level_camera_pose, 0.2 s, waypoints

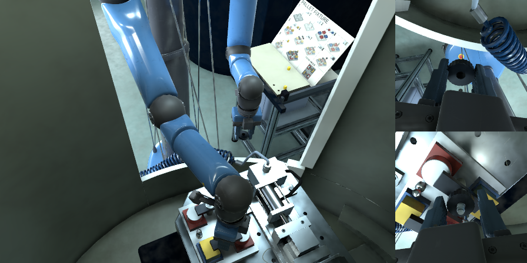R 70 780 292, 0 100 0, -30 0 -95, 47. L 162 873 695, 0 100 -4, -100 0 -4, 37. Base. Camera 1252, 0 78 63, 100 0 0
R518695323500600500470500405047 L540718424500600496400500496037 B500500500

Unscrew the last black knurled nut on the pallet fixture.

R518695323500600500431500428047 L540718424500600496400500496025
